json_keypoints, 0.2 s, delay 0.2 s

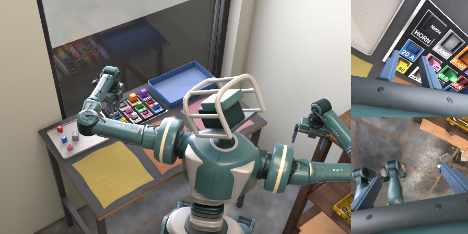R 327 -321 153, 0 0 -100, -1 -100 0, 110. L 316 568 90, 0 -1 -100, 97 -24 0, 38. Base. Camera -1021 -112 1493, 69 19 -70, 30 -95 3
{"right": {"points": [327.2, -321.2, 272.9, 327.9, -255.6, 153.2, 326.9, -385.6, 152.6]}, "left": {"points": [315.3, 569.0, 210.0, 343.7, 561.2, 90.1, 287.6, 574.9, 89.9]}, "base": [0.0, 0.0, 0.000]}

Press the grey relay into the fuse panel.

{"left": {"points": [251.0, 615.6, 209.3, 280.4, 613.9, 89.5, 222.7, 615.8, 89.2]}, "base": [0.0, -0.1, 0.000]}
